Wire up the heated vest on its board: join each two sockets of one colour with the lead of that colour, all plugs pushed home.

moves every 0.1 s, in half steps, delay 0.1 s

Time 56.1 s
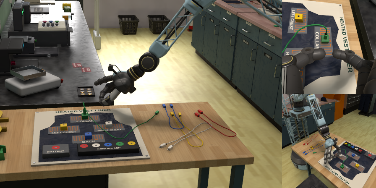C521 R466683707430571502485483597015t500480658i530615664m500518660r470619662e592546706

R583478530537468452500i500507494r500504497
R582486529537468452500
R580490527537466452500r500501499e517476460
R582494529537466452500i500501499e511486462
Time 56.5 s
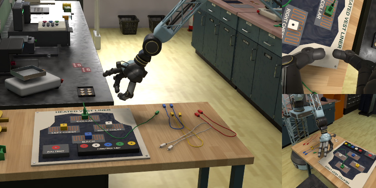C521 R484680714455589509454468583015t500480658i530624657m500518660r470625657e598537697

R580496530537468452500e505494456
R579502525538468451500e497502452
R579508525540468453500r500503497
R578516527538468454500r500503497
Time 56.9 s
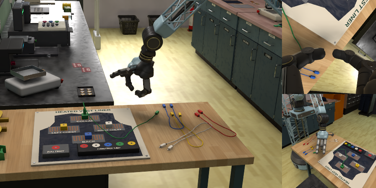C521 R502680720481595526426469559015t500480658i530624657m500518660r470620661e599536688

R576522525537468452500r500503497
R572532523535470456500r500503497
R564542522531474462500r500503497
R548550514524480472500r500503497
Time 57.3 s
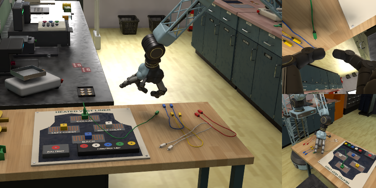C521 R518685726501588547407483533015t500480658i530624657m500518660r470617663e595542678

R527554510517488482500
R514544505508494491500r500505496
R506530501
hold
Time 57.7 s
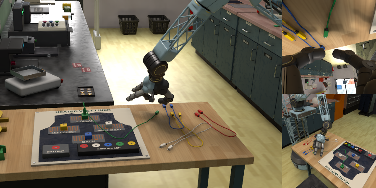C521 R523695728506583556403491524015t500480658i530624657m500518660r470617664e590549673

R500504500r500505496
Rr500505496
hold
R500500500
